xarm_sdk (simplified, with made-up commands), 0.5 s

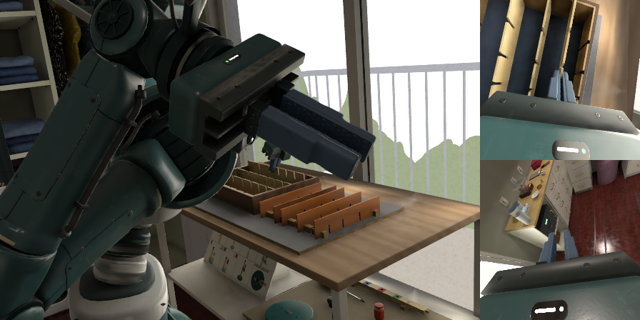R 124 -575 404, 59 -65 -48, -81 -53 -27, 15. L 476 596 82, -14 54 -83, 97 26 1, 3. Base. Camera -31 -857 479, 25 94 -23, 95 -28 -11
right.set_servo_cartesian([123.8, -574.9, 404.1, -151.1, -56.7, -81.4])
right.set_gripper_position(120)
left.set_servo_cartesian([475.9, 595.8, 81.7, 179.4, -33.7, 105.3])
left.set_gripper_position(21)
base.move(0.0, 0.0, 0.0)

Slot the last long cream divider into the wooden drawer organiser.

right.set_servo_cartesian([124.5, -574.7, 404.0, -151.2, -56.8, -81.3])
left.set_servo_cartesian([475.6, 595.8, 51.7, 179.4, -33.9, 105.3])
left.set_gripper_position(2)
base.move(0.0, 0.2, 0.0)
